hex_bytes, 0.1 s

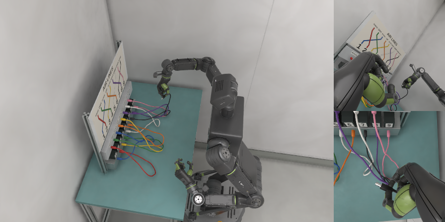R -32 1529 1395, 30 77 -57, -63 61 49, 1, tips 18 35 106, 18 58 109, 6 45 62, -10 42 56, -22 42 51. L 74 1496 901, 10 -9 99, 87 49 -5, 17, tips 17 -25 106, 17 -69 108, 6 -44 75, -10 -40 66, -21 -39 59. Base. Camera 1746, -1 77 64, 100 2 0

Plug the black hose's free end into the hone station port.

8348D879E7B88E4925FFF800800800800800800800800800800800800800800800800800800800800800D29800800800800800800800800800800800800800800800800800800
